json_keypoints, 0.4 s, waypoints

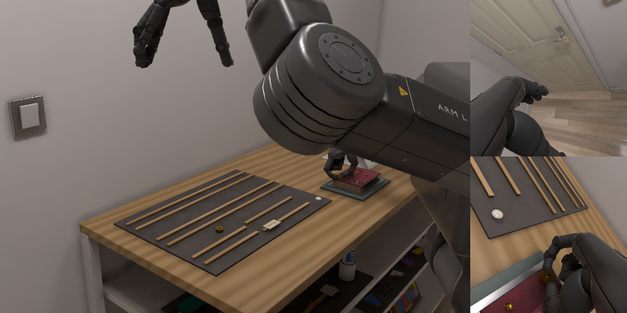R 130 -678 36, 0 0 -100, 100 -8 0, 3, tips 10 34 107, 25 60 109, 6 44 69, -10 41 62, -21 40 56. L 466 82 531, 0 0 -100, -100 0 0, 96, tips 15 12 123, 21 -106 124, 4 -106 125, -13 -107 122, -28 -104 102. Base. Camera 331 787 646, 8 -93 -35, -100 -9 0
{"right": {"points": [129.0, -677.5, 156.1, 118.0, -676.9, 36.1, 141.1, -678.7, 36.2], "thumb": [9.9, 33.6, 107.2], "index": [25.4, 59.6, 109.1], "middle": [6.3, 43.9, 69.2], "ring": [-10.0, 41.2, 62.0], "little": [-21.3, 40.2, 55.9]}, "left": {"points": [465.9, 81.7, 651.0, 407.7, 81.6, 531.1, 523.7, 81.6, 530.9], "thumb": [15.1, 12.0, 123.1], "index": [21.1, -105.7, 124.2], "middle": [4.0, -106.2, 125.3], "ring": [-12.5, -106.9, 121.5], "little": [-28.1, -104.4, 102.2]}, "base": [0.0, 0.0, 0.000]}

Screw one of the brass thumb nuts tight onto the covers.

{"right": {"points": [129.0, -677.4, 155.3, 119.5, -676.9, 35.3, 139.4, -678.5, 35.3], "thumb": [18.9, 37.3, 104.3], "index": [19.3, 54.8, 105.2], "middle": [6.3, 43.9, 69.3], "ring": [-10.1, 41.2, 61.4], "little": [-21.7, 40.2, 55.1]}, "left": {"points": [465.6, 81.7, 651.1, 407.4, 81.5, 531.2, 523.4, 81.6, 531.0]}, "base": [0.1, 0.0, 0.000]}
